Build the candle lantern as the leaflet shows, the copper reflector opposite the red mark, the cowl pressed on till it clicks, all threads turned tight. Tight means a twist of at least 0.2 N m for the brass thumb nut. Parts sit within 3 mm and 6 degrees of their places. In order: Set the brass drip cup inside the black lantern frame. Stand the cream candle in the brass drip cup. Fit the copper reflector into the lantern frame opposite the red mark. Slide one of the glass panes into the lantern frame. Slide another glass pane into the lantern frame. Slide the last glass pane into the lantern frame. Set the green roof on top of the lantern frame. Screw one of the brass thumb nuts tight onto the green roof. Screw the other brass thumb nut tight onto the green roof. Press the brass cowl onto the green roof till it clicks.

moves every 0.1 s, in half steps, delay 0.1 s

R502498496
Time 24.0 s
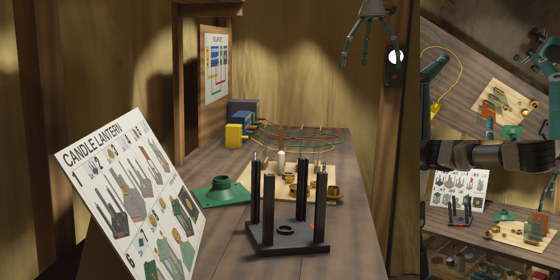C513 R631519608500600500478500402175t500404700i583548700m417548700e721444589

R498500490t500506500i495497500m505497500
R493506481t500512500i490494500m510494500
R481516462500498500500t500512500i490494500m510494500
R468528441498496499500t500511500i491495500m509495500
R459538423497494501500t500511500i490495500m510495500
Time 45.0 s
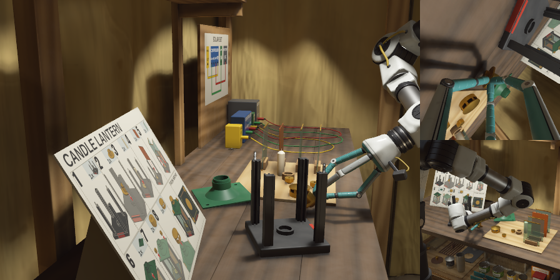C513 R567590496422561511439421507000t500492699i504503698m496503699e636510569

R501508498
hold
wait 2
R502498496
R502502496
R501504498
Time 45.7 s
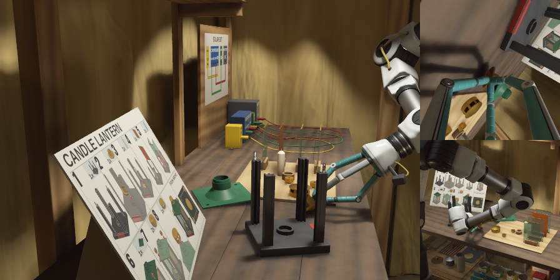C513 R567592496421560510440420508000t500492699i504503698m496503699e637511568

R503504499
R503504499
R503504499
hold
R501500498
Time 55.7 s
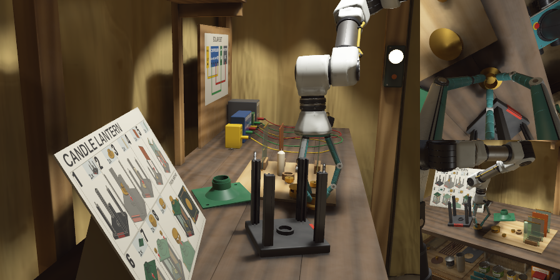C513 R564590497503599490530490405024t500484698i517510699m484509699e610470565

R491384482t500514496i479489492m521490492e501434507
R486374473501504498500t500516494i476487490m524489490e498430504
R481372466501504498500t500517494i475487490m525488490e495432496
R475376455501506498500e488434483
R467384444500508500500t500515495m525487489e479442470
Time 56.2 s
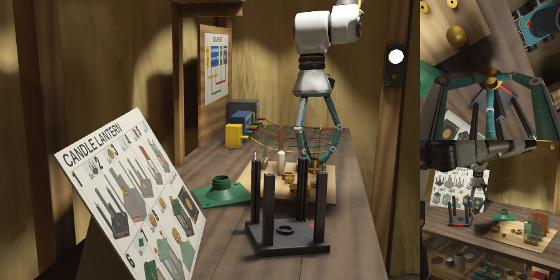C513 R561565492503599490528490404023t500485698i517510699m484510699e610456565

R457408428500510500500e467456453
R446430412500512500500e454470434
R437460399499514497500e443490415
R435480396498514499500
R443492406500512500500
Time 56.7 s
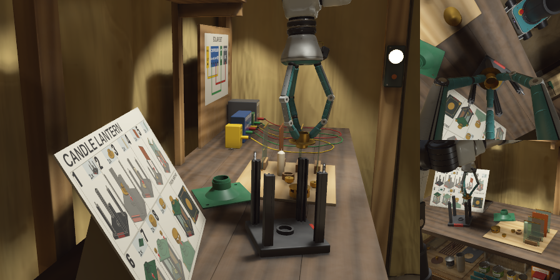C513 R549549475503599489519489402023t500484698i517510699m484509699e602447553

R454500425499510502500
R470520448499508502500
R482548467i474488489
R493578483
R496596494e491554482
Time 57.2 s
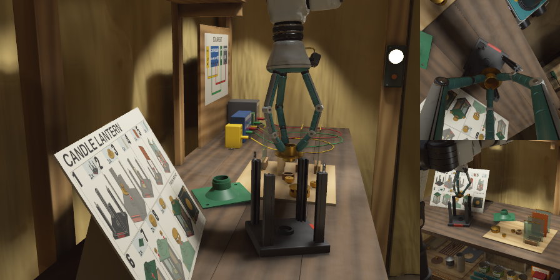C513 R541554462502599489513489401023t500484698i517511699m484509699e594451539

R501606498i475486489m526490489e492556480
R503608499
R504606497
R504600497
R503578499
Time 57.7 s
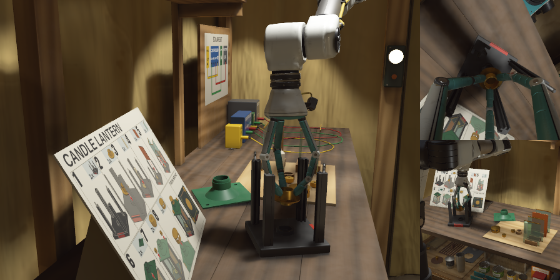C513 R541577461502599489513489402023t500484698i517511699m484509699e592464534

R501552498i475486490m526491490
R501526498
hold
hold
hold
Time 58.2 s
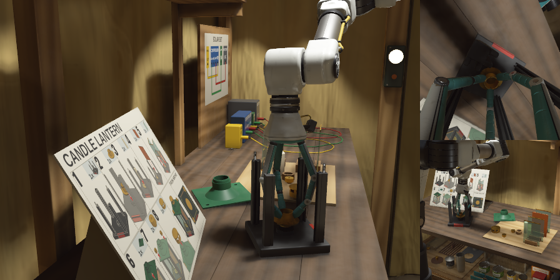C513 R541587461502599489513489402023t500485698i517511699m485509699e592472532

hold
R503500499
R503502499e497498496
R503506499
R502506496
R502506496t500514496i474487489m526491489
R501506498
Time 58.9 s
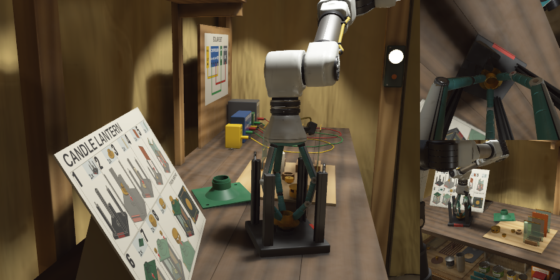C513 R541588462502599489513489402023t500485698i517510699m485510699e592472532

R501506498
R501508498t500511497i480490493m520493493
Rt500504499i493497498m507497498
Rt500499500i500501500m499500500
Rt500499500i501501500m499500500
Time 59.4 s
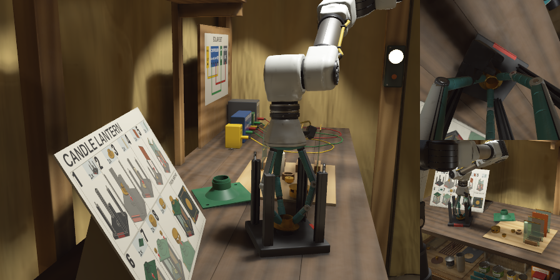C513 R541590461502599489513489401024t500484699i518511700m484510699e592473531

Rt500498500i501501500m499501500
Rt500498500i502501500m499501500
Rt500494500i504502500m496503500
Rt500493500i504502500m495503500
Rt500494501
Rt500496501i501500500
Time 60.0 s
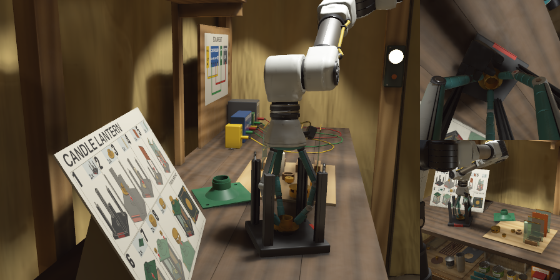C513 R541590461502599489513489402037t500477699i523514700m479513699e592473531

Rm499500500
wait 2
R501486498
R501472498
R501444498
R504418497
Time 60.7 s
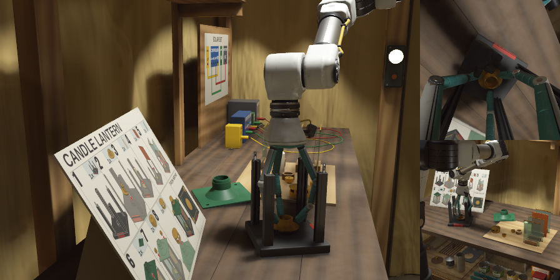C513 R541588461501599489513489402042t500473700i524514700m477514699e592472532

R502392496e501432521
R504382497
R501378498
R503384499t500503500i497498500m502498500
R502404501501502498500t500503499i497498499e506446512
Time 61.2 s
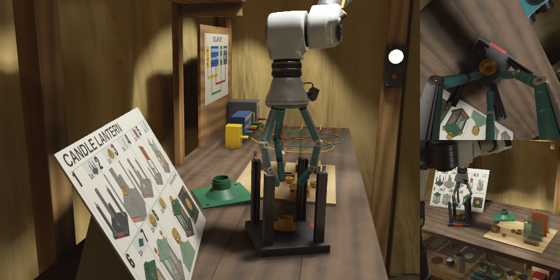C513 R541567462501599489513489402042t500473700i524514700m477514699e593459537

R504430506t500509498i489494497m510494498
R506462516501504498500t500501500i499499500m501500500
R507484532501508498500t500506499i492495498m508496498
R511498561503514499500t500498501i504502501m497502501
R514500587504520497500t500498501i503502501
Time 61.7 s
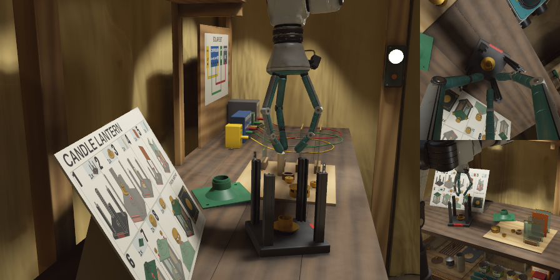C513 R541553464501599489510489401028t500479699i517510698m483510698e595451541

R518498606504526497500e541490573
R520498616504528497500e546488575
R522498621505530498500e551486575
R524500622505530498500e555492575
R522500621505530498500e557496571
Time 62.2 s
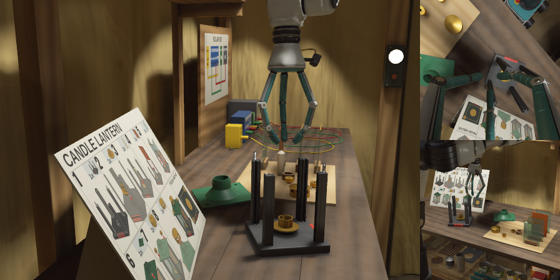C513 R544553487501600491492491401033t500477700i520511699m480512699e603449556

R522502621505530498500e559498568
R520500620505530498500e560500564
R522500621505528498500e560500560
R521502623505530498500e562498556
R521500623505530498500e560498551
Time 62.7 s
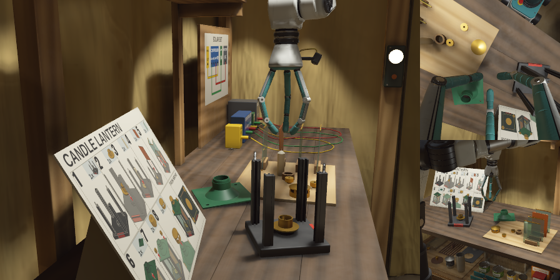C513 R548554515500600494470495405033t500477700i520511699m480512699e616448571

R521500623505530498500e558500545
R521500623505530498500e559504544
R522502621504530500500e558508541
R520502620504530500500e557510538
R521504619504528500500e555506533
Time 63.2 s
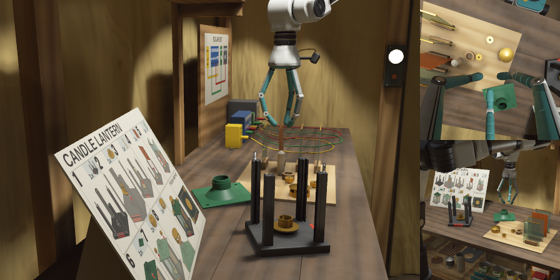C513 R553555543501600497449498414033t500477700i520511699m480512699e629448582

R519508613504526500500
R516528592504522500500
R512548568504516500500
R507572537
R505580513502504501500
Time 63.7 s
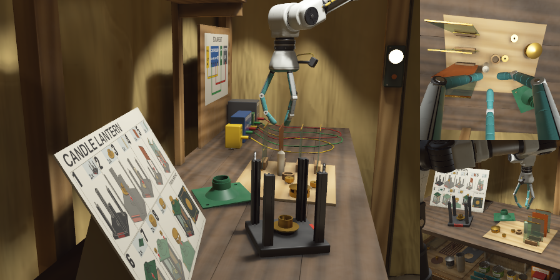C513 R556559566500600499434500425033t500477700i520511699m480512699e638451587

R502570501e484528492
R502550496
R502524496
hold
hold
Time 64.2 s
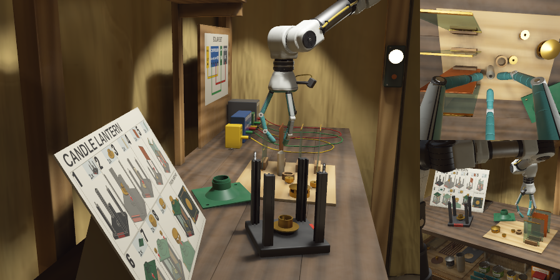C513 R556573568500600500432500426033t500477700i520511699m480512699e635456586

hold
R501508498
R501520498
R502538496
R502546496t500503500i498499500m502499500
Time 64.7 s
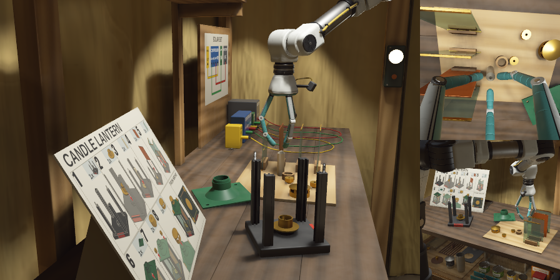C513 R556576568500600500432500426033t500477700i520511699m480512699e635457586

R504546497t500506500i496498500m504498500
R503534499
R501520498t500506500i496498500m504498500
Rt500505500i496498500m503498500
R502500496t500506500i496498500m503498500
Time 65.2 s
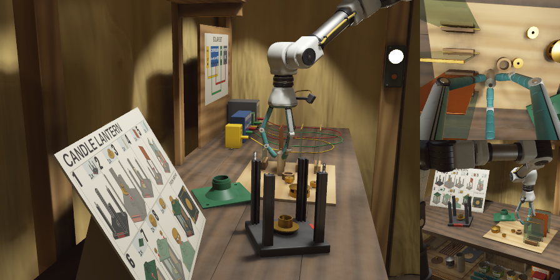C513 R556584568500600500432500426021t500485700i515509699m485509699e633462584

Rt500502500i499499500m500499500
Rt500507497i491494497m508495497
Rt500513494i484490493m516490493
Rt500517493i479487490m521488491
hold
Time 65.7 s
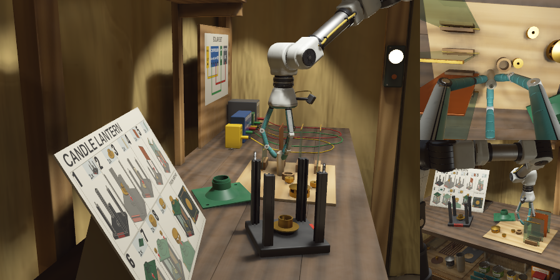C513 R556584568500600500432500426017t500488699i514508699m486508699e633462584

Rt500514495i480488491
R502494496
R502484496
R502470496
R501446498e510476507
R502426496e515464510
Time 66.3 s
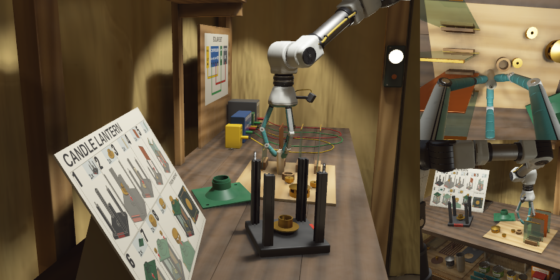C513 R556583568500600500432500426016t500488699i513508699m486508699e633461585

R501406489
R500398476500498500500
R495410446500494500500
R490430418500492500500m521489491e484468488
R485450391500490500500
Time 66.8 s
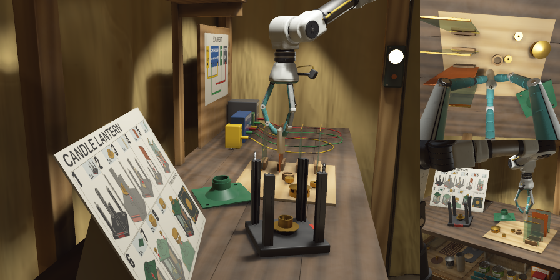C513 R556564564499600500433499426016t500488699i513508699m486508699e637453587

R483460379498490499500
R483462372498488499500
R483464372498488499500e447482463
R485466373500488500500e443480457
R483466372499488502500e444482455
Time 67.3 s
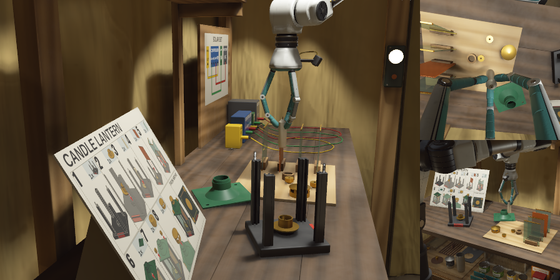C513 R552555539499600499440499420016t500488699i513508699m487508698e628448580

R483466372497488501500i479489491m521490492e446488454
R485464373497488501500e446484450
R484464375497490501500
R484464375499488502500
R484466375497488501500
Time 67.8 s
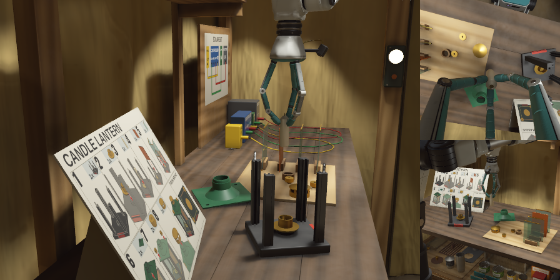C513 R548548512499600498447498415016t500488698i513508699m487508699e615443569

R484466375497488501500e446488432
R485468382497490501500e450488432
R488472395499492502500e459488438
R492482414499492502500e464498445
R492488429e471498453
